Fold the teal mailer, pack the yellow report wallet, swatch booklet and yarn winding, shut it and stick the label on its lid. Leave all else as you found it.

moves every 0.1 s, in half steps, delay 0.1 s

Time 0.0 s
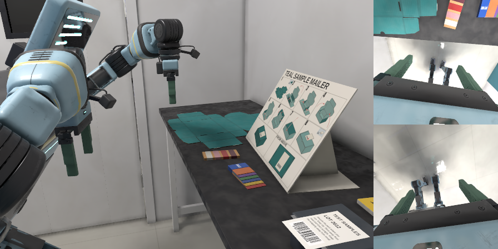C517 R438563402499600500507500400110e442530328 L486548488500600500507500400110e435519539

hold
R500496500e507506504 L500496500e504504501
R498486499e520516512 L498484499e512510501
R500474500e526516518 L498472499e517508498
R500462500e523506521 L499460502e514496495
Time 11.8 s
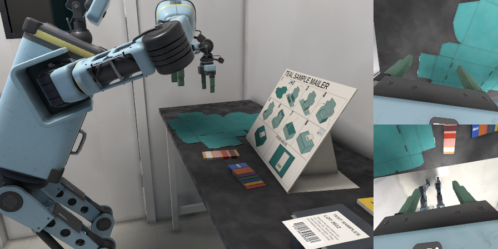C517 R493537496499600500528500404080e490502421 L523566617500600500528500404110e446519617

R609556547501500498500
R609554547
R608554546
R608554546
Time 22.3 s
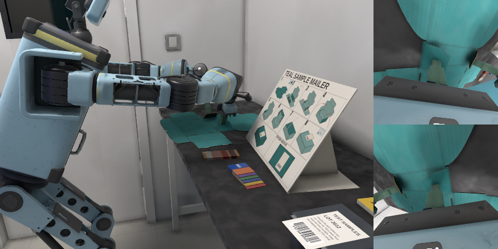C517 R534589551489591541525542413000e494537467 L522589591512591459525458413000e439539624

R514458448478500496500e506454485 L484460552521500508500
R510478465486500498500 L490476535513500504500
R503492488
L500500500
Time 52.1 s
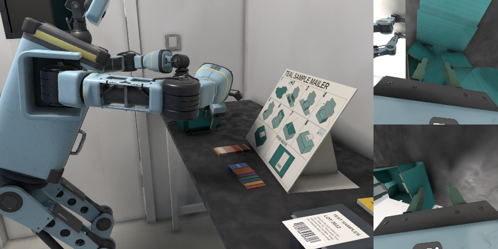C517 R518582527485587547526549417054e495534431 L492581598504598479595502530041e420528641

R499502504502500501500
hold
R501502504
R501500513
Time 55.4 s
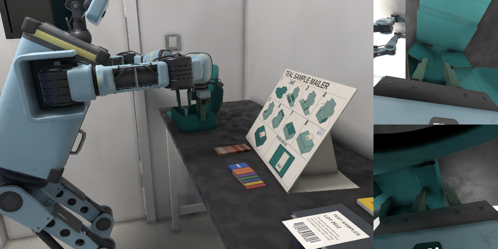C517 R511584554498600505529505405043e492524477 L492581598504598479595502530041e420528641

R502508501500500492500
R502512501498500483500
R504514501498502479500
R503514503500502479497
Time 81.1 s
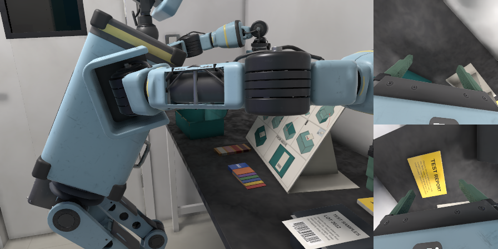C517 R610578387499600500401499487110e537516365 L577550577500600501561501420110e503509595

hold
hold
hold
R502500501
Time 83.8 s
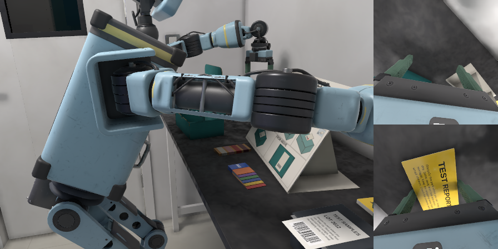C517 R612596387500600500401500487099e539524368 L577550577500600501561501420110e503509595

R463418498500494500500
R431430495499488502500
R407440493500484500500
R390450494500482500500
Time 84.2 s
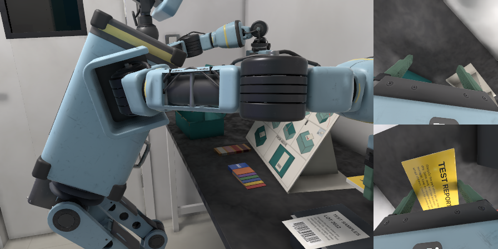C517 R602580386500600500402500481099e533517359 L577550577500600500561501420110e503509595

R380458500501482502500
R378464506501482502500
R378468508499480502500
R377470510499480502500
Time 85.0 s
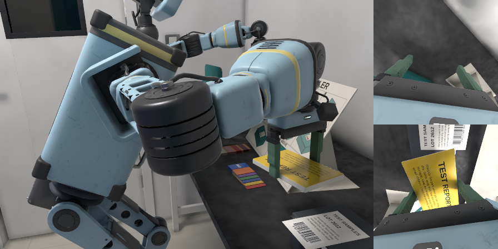C517 R552565388501600500411501455099e498522336 L577550577500600500561501420110e503509594

hold
hold
hold
B497503500
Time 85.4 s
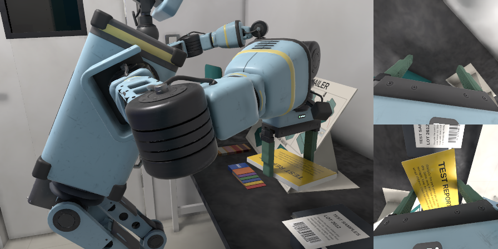C517 R551565388500600500411500455099e496523335 L577550577500600501561501420110e503509595

B492508500
B486514500
B481519501
B476523501
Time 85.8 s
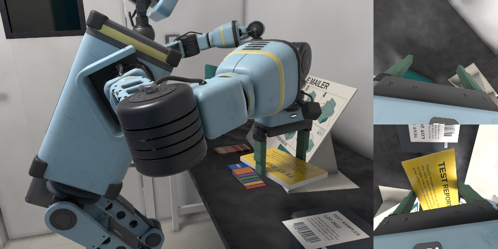C517 R546565391500600501411500455099e492523338 L572550580499600501561501420110e500509597

B472527501
B469531500
B467534500
B465535501
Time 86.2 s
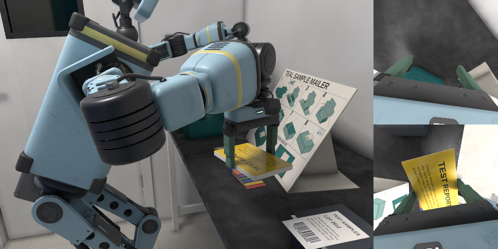C517 R531565401500600500411500455099e479523347 L557550590500600501561501421110e486509606

B463536501
B463536501
B465535501
B467533501
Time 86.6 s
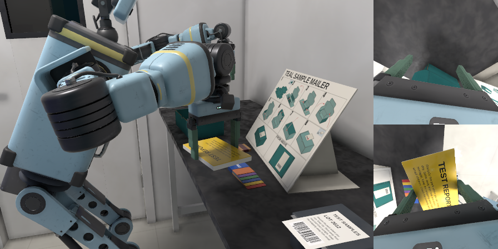C517 R512565413500600500411500455099e460523359 L538550602500600501561501421110e467509618

B469531501
B472527501
R501500498 B477523500
B481518500
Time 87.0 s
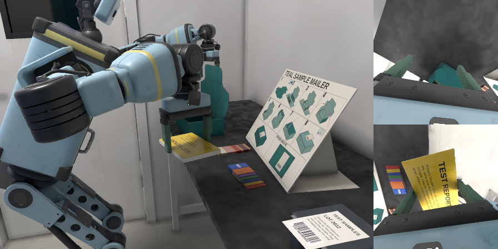C517 R497565424500600500411500454099e445523369 L522550612500600500561500421110e450509628

B486513500
B492508500
hold
hold
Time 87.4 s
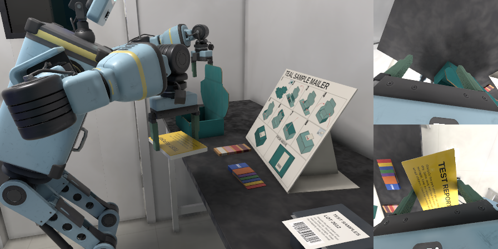C517 R491565427500600500411500454099e437523374 L516550616500600500561500421110e443509633

hold
hold
hold
hold
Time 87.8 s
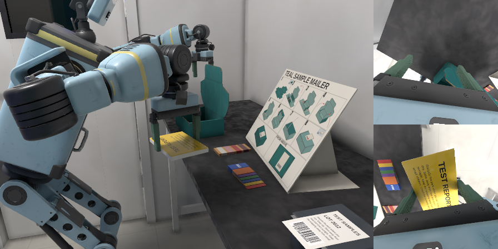C517 R491565427500600500411500454099e437523374 L516550616500600501561501421110e443509633

hold
R506504554500502500500
R507506608500504500500
R509506631500504500500
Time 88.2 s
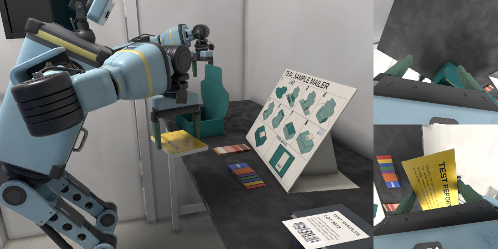C517 R492565434500600500411500455099e440522375 L516549615500600501561501421110e443509633

R512506630500504500500e603464562
R510508629500504500500e603458576
R510508629501506498500
R510506629502506499500
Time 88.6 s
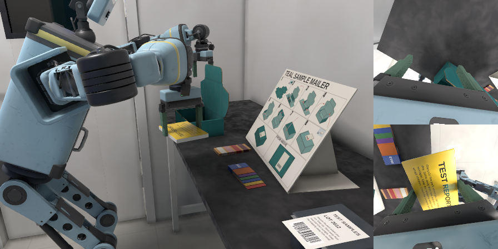C517 R494567462500600499409499458099e463513389 L516550616500600501561501421110e443509633

R510506629502504501500
R510506629502504501500e574478614
R510508629501506498500
R512506630501506498500
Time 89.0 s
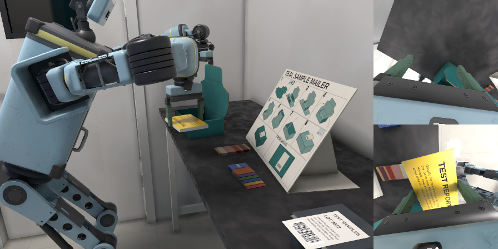C517 R496569490499600500408499462099e482509411 L516550616500600501561501421110e443509633

R510506629
R510506629502504499500e531494627
R510508629502506499500
R512506630501506498500
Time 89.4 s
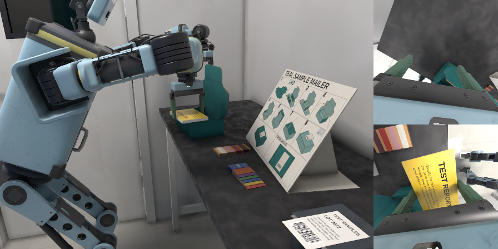C517 R498571518500600500406499465099e491507438 L516550616500600501561501421110e443509633

R510506627501504498500
R510506621502504499500
R509506608502504499500
R507504572
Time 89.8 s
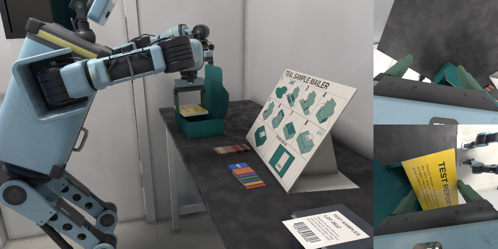C517 R500572545500600500405500469099e492509465 L516550616500600501561501421110e443509633

R505500535500502500500
R506498510
hold
R500500500
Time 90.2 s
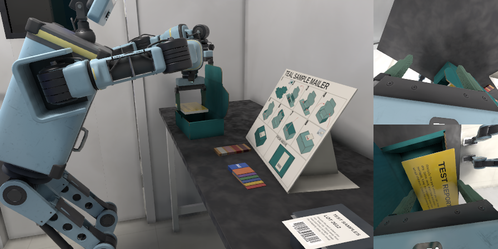C517 R501572552499600500405499470099e490511476 L516550616500600501561501421110e443509633

hold
R504500501
R519506507
R532516513
R533528515
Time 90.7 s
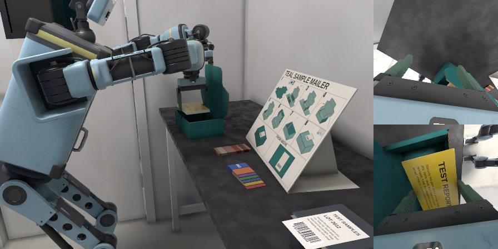C517 R503573553499600500405499470099e490512477 L516550616500600501561501421110e443509633

R526538511
R513552506
R506562502
R500564500
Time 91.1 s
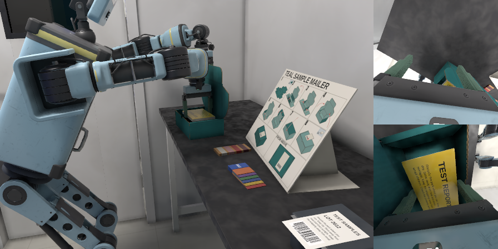C517 R508583555499600500405499470099e490517480 L516550616500600501561501421110e443509633

R500558500
R500548500e499518504
R500534500501500498510
R500518500501500498506
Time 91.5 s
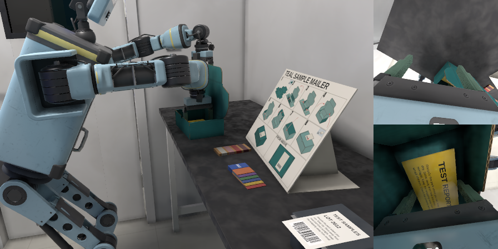C517 R508595555500600500405500470101e490524481 L516550616500600501561501421110e443509633

hold
hold
hold
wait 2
R500462500
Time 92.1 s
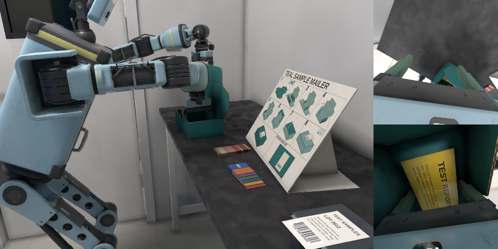C517 R508596555500600500405500470105e490524482 L516550616500600501561501421110e443509633

R500424500
R499410498
R495418488499500502496
R490428460
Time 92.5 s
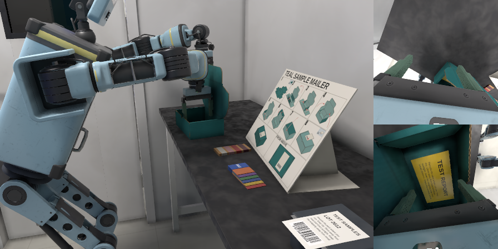C517 R507581554500600500405500470103e490518480 L516550616500600500561501421110e443509633

R491444427500500500496
R509472401
R528498385499502502500
R537510380
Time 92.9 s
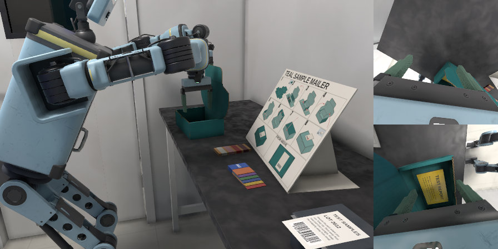C517 R509572534500600500405500470097e493510459 L516550616500600500561501421110e443509633

R539510382e499496392
R539508382498502499500
R537508382498502499497
R537510382500502500500
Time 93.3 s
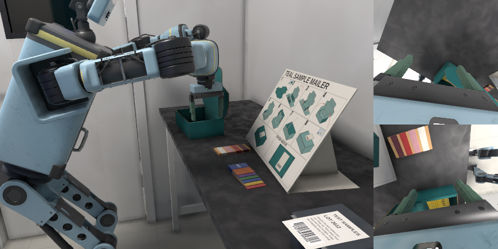C517 R516574512500600500404500471097e493510441 L516550616500600500561501421110e443509633

R539510382
R538508384499502502500
R538508384e471504426
R539508382498502499500
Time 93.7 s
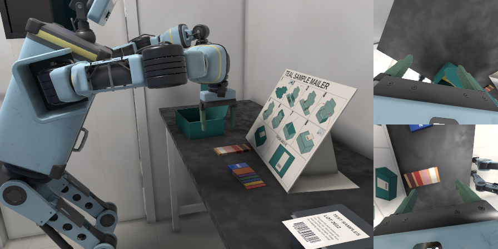C517 R525576486500600501404500473094e487513421 L516550616500600500561501421110e443509633

R537508382
R537508382500502500500
R538508384
R537508390500502500500
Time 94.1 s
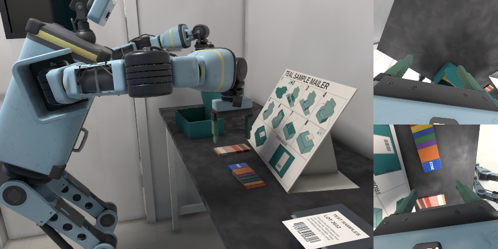C517 R533577461500600501404500474094e480515407 L516550616500600500561501421110e443509633

R532508401498502499500e476504468
R520504435498502499500
R510500470
R505502491
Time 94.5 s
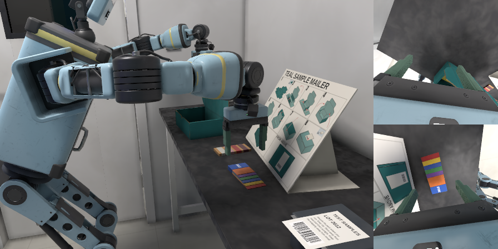C517 R538579443500600500403500475094e475517400 L516550616500600501561501421110e443508633

R502500499
hold
hold
R501528498500498500500
R499556496500496500500
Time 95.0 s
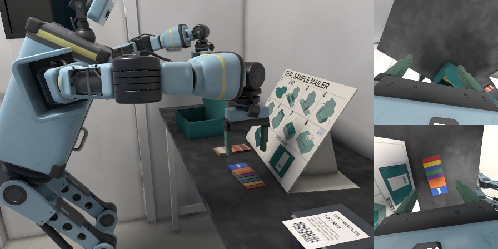C517 R539579442500600500403500475094e475517400 L516550616500600501561501421110e443509633

R499566496500494500500
R501558496
R501550498500498500500
R500542500
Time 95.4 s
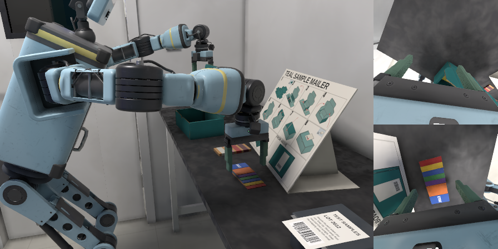C517 R539591441500600500404500472094e475522400 L516550616500600501561501421110e443509633

R500526500
hold
hold
R498500499500500500496
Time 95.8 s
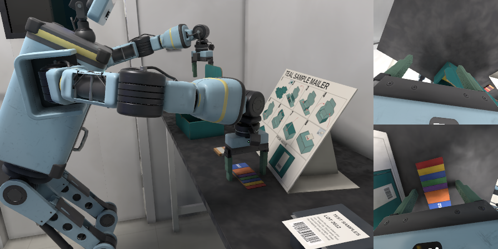C517 R539597441500600500404500471094e476524400 L516550616500600501561501421110e443509633

R500500500
R500500500500500500496
hold
R500500500500500500496
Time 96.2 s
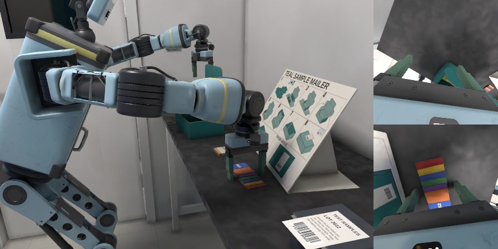C517 R539597441500600500404500471086e476524400 L516550616500600501561501421110e443509633

hold
R500500500500500500496
hold
R500500500500500500496
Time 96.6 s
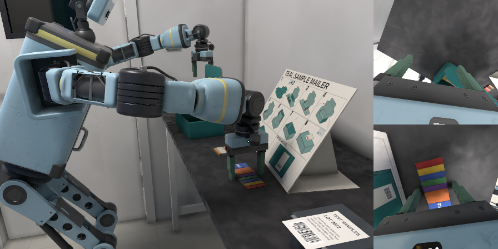C517 R539597441500600500404500471078e476524400 L516550616500600501561501421110e443509633

hold
R500500500500500500496
hold
R500500500500500500496
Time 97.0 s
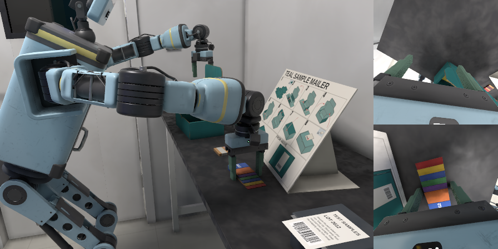C517 R539597441500600500404500471070e476524400 L516550616500600501561501421110e443509633

hold
R500500500500500500496
hold
R500500500500500500496
